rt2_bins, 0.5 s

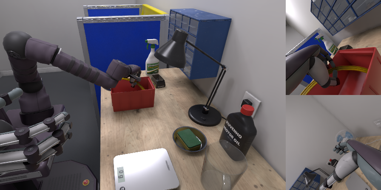R 365 -465 426, 72 70 -1, 70 -72 -2, 114, tips 15 -24 137, 21 109 141, 4 109 141, -13 110 136, -28 111 118. L 629 139 114, 17 36 -91, -56 -73 -40, 3, tips 16 -25 122, 17 -50 124, 7 -36 71, -9 -34 63, -23 -34 57. Camera 490 -716 591, 17 82 -54, 98 -20 0

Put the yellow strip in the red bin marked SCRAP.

0 128 128 128 128 128 128 0 128 128 128 128 128 128 128 128 128 128 128 128 128 128 128 127 127 112 136 104 117 255 128 128 128 128 128 128 128 128 128 128 128 128 128 128 128
